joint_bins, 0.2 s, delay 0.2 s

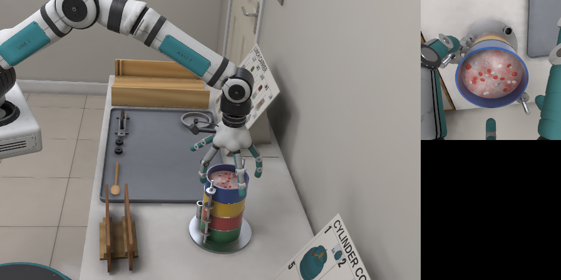R joints 38 42 75 1 62 -42, 574 -395 219, 1 0 -100, 100 8 1, 142, tips 0 -75 147, 113 -36 129, 48 66 147, -47 65 147, -113 -37 129. Torso joints 697. Base. Camera -69 -1286 997, 46 71 -53, 87 -49 9

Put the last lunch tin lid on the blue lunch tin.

116 123 133 128 127 139 186 128 131 128 128 128 128 124 124 128 131 124 128 128 128 128 128 128 128 128
